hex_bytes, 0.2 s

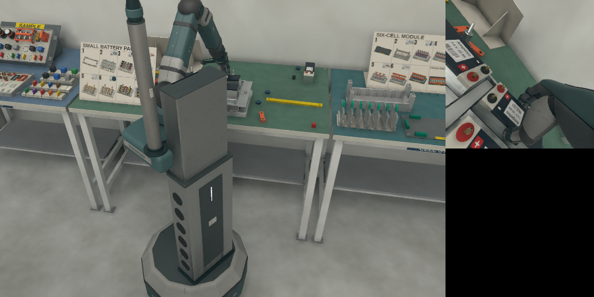R 2 998 1840, 16 99 -3, 19 0 98, 48, tips 17 14 124, 22 77 126, 4 78 125. Base. Camera 1947, -1 63 78, 100 1 0

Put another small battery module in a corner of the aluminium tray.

8188057FC8098127ECA627F37F480C80080C7F8800800800800800800
